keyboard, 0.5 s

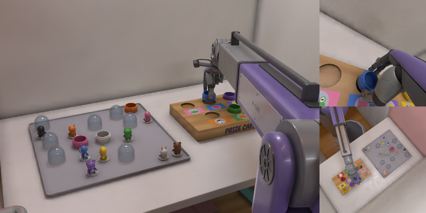R 184 527 1210, -1 100 0, -6 0 100, 43, tips 15 16 122, 24 73 123, 6 74 123, -8 28 64, -17 31 57. Base. Camera 605, 0 43 90, 100 0 0

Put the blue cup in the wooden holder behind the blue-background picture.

> f4 x15
